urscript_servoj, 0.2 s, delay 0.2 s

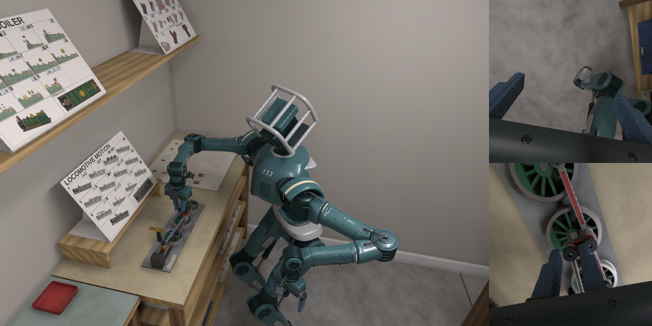R joints 85 33 -79 101 -93 99 20, 455 -119 99, 0 -1 -100, -72 69 -1, 23. L joints 90 122 -101 141 -98 83 -135, 189 420 33, 0 0 -100, 42 -91 0, 110. Torso joints 358. Base. Camera 638 1092 1107, -32 -78 -54, -93 36 2
servoj([1.4792, 0.5810, -1.3787, 1.7562, -1.6259, 1.7284, 0.3527]) # right
rq_move(202) # right
servoj([1.5777, 2.1299, -1.7624, 2.4665, -1.7179, 1.4571, -2.3608]) # left
rq_move(0) # left
set_torso([0.358])
set_base([0.000, 0.000, 0.0000])

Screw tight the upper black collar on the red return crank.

servoj([1.4829, 0.5873, -1.3858, 1.7611, -1.6233, 1.7163, -0.5192]) # right
set_base([0.000, 0.000, 0.0001])
